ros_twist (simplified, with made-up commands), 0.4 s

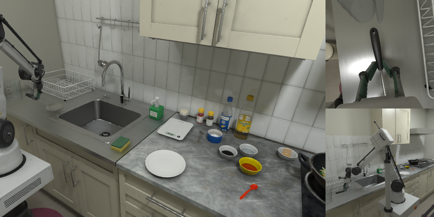R 504 413 915, 1 34 -94, 100 -1 1, 19. Base. Camera -351 -1033 1571, 81 39 -44, 46 -89 6

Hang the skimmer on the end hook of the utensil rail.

twist: {linear: {x: -0.002, y: -0.001, z: 0.072}, angular: {x: 0.00, y: 0.00, z: 0.00}}
gripper: {position: 0.010}
cmd_vel: {linear: {x: 0.000, y: 0.000}, angular: {z: 0.000}}
